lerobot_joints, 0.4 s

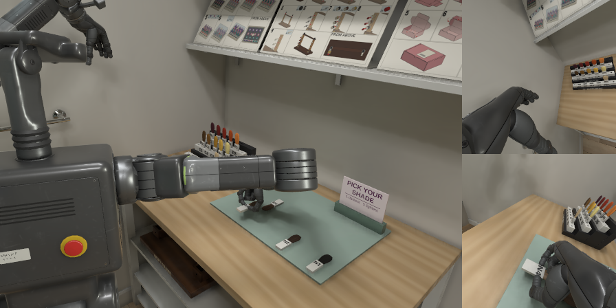R joints 77 119 -97 97 144 -57 -62, 226 -547 39, -9 30 -95, 94 35 2, 10, tips 18 29 107, 18 64 108, 7 45 62, -10 42 56, -22 42 51. L joints 136 -9 -69 39 89 -90 24, 510 -123 509, 7 -4 -100, -86 50 -8, 96, tips 15 12 123, 21 -106 124, 4 -106 125, -13 -107 122, -28 -104 102. Torso joints 223. Base. Camera -660 -179 650, 87 -30 -39, -31 -95 3
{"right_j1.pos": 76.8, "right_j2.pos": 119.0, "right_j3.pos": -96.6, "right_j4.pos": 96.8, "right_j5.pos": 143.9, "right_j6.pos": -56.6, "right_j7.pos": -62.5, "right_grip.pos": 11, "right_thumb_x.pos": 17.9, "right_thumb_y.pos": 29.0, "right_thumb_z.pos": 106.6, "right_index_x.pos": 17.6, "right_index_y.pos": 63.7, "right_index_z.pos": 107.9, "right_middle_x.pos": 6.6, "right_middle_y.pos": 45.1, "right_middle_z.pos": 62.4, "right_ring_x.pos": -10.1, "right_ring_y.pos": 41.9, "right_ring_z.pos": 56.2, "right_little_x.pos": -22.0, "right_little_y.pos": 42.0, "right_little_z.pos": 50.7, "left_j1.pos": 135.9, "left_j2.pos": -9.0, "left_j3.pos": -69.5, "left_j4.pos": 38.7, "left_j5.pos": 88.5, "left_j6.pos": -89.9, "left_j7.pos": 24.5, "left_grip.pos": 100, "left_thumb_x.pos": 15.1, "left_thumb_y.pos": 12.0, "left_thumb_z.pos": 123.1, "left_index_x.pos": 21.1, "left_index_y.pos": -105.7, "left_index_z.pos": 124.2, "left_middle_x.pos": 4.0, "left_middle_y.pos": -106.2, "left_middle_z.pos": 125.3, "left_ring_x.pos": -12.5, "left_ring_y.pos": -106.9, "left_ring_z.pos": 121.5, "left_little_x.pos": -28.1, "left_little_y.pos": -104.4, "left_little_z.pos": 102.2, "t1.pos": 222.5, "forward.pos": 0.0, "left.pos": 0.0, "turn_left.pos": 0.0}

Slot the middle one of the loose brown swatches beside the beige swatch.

{"right_j1.pos": 64.6, "right_j2.pos": 115.6, "right_j3.pos": -78.7, "right_j4.pos": 110.9, "right_j5.pos": 117.5, "right_j6.pos": -35.6, "right_j7.pos": -40.8, "right_grip.pos": 0, "right_thumb_x.pos": 17.8, "right_thumb_y.pos": 35.2, "right_thumb_z.pos": 103.6, "right_index_x.pos": 18.7, "right_index_y.pos": 56.3, "right_index_z.pos": 104.9, "right_middle_x.pos": 6.6, "right_middle_y.pos": 45.1, "right_middle_z.pos": 62.4, "right_ring_x.pos": -10.5, "right_ring_y.pos": 41.4, "right_ring_z.pos": 56.9, "right_little_x.pos": -21.6, "right_little_y.pos": 42.0, "right_little_z.pos": 50.5, "left_j1.pos": 135.9, "left_j2.pos": -9.0, "left_j3.pos": -69.5, "left_j4.pos": 38.7, "left_j5.pos": 88.5, "left_j6.pos": -89.9, "left_j7.pos": 24.5, "left_grip.pos": 100, "left_thumb_x.pos": 15.1, "left_thumb_y.pos": 12.0, "left_thumb_z.pos": 123.1, "left_index_x.pos": 21.1, "left_index_y.pos": -105.7, "left_index_z.pos": 124.2, "left_middle_x.pos": 4.0, "left_middle_y.pos": -106.2, "left_middle_z.pos": 125.3, "left_ring_x.pos": -12.5, "left_ring_y.pos": -106.9, "left_ring_z.pos": 121.5, "left_little_x.pos": -28.1, "left_little_y.pos": -104.4, "left_little_z.pos": 102.2, "t1.pos": 222.5, "forward.pos": 0.0, "left.pos": 0.1, "turn_left.pos": 0.0}
